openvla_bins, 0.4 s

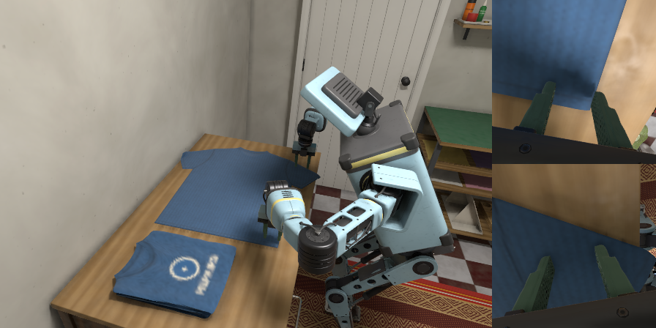R 283 6 1655, -3 85 53, 97 14 -18, 48. L 98 267 1220, -3 85 53, 97 15 -19, 42. Base. Camera 899, 3 -85 -53

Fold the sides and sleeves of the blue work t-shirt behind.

128 132 131 128 128 128 105 128 133 131 128 128 128 97 128 128 128
